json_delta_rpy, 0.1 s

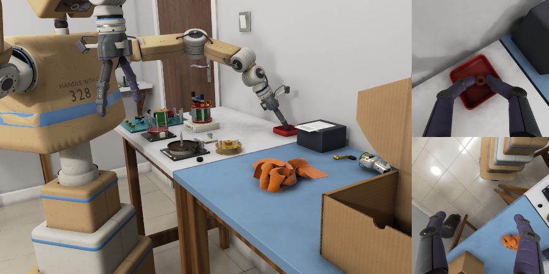R 335 -234 1083, 0 0 -100, 0 100 0, 126, tips 0 -74 146, 0 74 147. L 627 450 849, 51 15 -85, 28 -96 0, 16, tips 0 17 146, 0 -16 146. Base. Camera 769 -939 1236, -31 91 -29, 95 31 -5

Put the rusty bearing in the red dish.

{"left": {"position": {"x": 0.5, "y": 0.0, "z": -0.6}, "grip": 0.00}}
